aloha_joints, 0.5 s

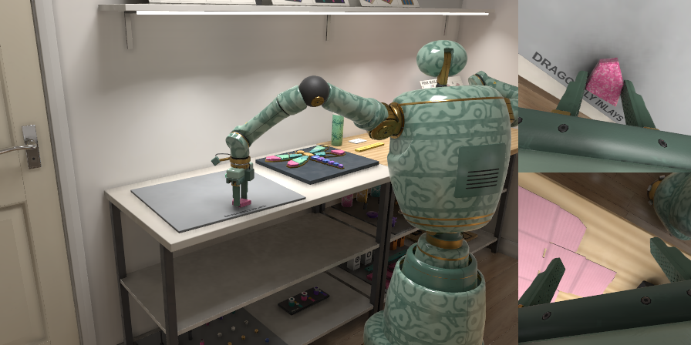R joints 73 84 -43 123 -133 133 109, 399 -401 152, 0 0 -100, -87 49 0, 110. L joints 46 123 -86 86 147 -59 13, 160 716 37, 0 0 -100, 75 -66 0, 44. Torso joints 213. Base. Camera -1265 1078 638, 91 -27 -32, -29 -96 0
[0.802, 2.147, -1.502, 1.503, 2.563, -1.025, 0.227, 0.40, 1.278, 1.467, -0.753, 2.142, -2.315, 2.318, 1.898, 1.00, 0.213, 0.000, 0.000, 0.000]

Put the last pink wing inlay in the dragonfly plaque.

[0.737, 2.251, -1.299, 1.660, 2.535, -1.115, 0.275, 0.36, 1.278, 1.466, -0.753, 2.141, -2.316, 2.320, 1.897, 1.00, 0.213, 0.000, 0.000, 0.000]
